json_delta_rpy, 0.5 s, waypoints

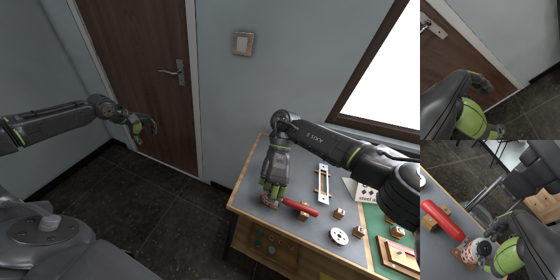R 450 -17 79, 0 1 -100, -98 -20 0, 34, tips 15 22 124, 24 71 126, 6 71 126, -10 41 64, -22 39 58. L 450 509 104, 0 -1 -100, -100 1 0, 60, tips 15 -9 125, 24 -84 125, 6 -84 126, -10 -40 66, -22 -39 59. Base. Camera 98 40 563, 66 33 -67, 44 -90 0

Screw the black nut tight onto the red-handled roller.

{"right": {"position": {"x": 0.9, "y": -3.3, "z": -0.4}, "rotation": {"roll": -1.0, "pitch": -0.1, "yaw": 59.5}, "thumb": {"thumb_x": 0.2, "thumb_y": 0.1, "thumb_z": 0.0}, "index": {"index_x": 0.0, "index_y": 0.5, "index_z": 0.0}, "middle": {"middle_x": 0.0, "middle_y": -0.1, "middle_z": 0.0}, "ring": {"ring_x": 0.0, "ring_y": -1.0, "ring_z": 2.1}, "little": {"little_x": 1.0, "little_y": 0.1, "little_z": 0.8}}, "left": {"position": {"x": 0.0, "y": -0.3, "z": 0.1}, "thumb": {"thumb_x": 0.0, "thumb_y": 0.4, "thumb_z": 0.0}, "index": {"index_x": 0.0, "index_y": -0.9, "index_z": 0.0}, "middle": {"middle_x": 0.0, "middle_y": -0.5, "middle_z": 0.0}, "ring": {"ring_x": -0.1, "ring_y": 0.1, "ring_z": -0.1}, "little": {"little_x": 0.5, "little_y": -0.1, "little_z": 0.1}}, "base": {"forward": 0.0, "left": 0.1, "turn_left": 0.0}}
